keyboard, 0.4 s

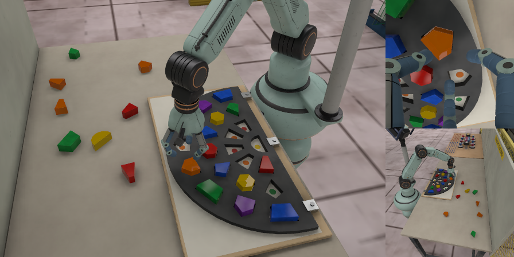R -2 666 623, 0 100 -1, -76 1 65, 55, tips 0 -36 147, 31 18 147, -31 18 146. Base. Camera 742, 2 69 73, 100 -2 0

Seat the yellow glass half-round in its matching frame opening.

> a106 r1 w38 q2
